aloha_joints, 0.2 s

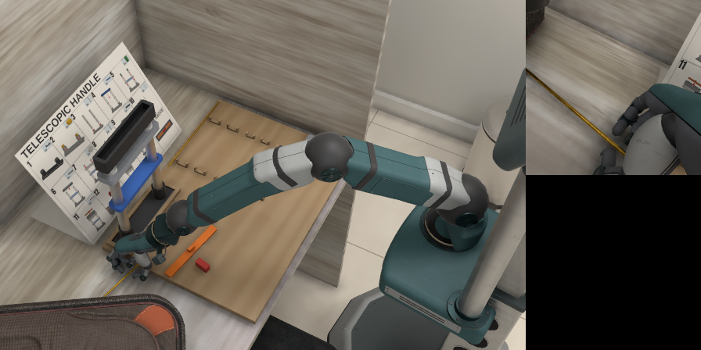R joints -37 56 73 9 34, 637 473 10, -7 37 -93, 98 19 0, 11, tips 17 28 106, 17 65 108, 7 43 74. Torso joints 493. Base. Camera -82 989 1456, 34 -51 -79, -83 -56 1
[-0.645, 0.970, 1.269, 0.163, 0.588, 0.11, 0.017, 0.028, 0.106, 0.017, 0.065, 0.108, 0.007, 0.043, 0.074, 0.493, 0.000, 0.000, 0.000]

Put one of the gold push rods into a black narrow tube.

[-0.645, 0.969, 1.270, 0.163, 0.588, 0.04, 0.017, 0.033, 0.106, 0.017, 0.061, 0.108, 0.007, 0.043, 0.074, 0.493, 0.000, 0.000, 0.000]
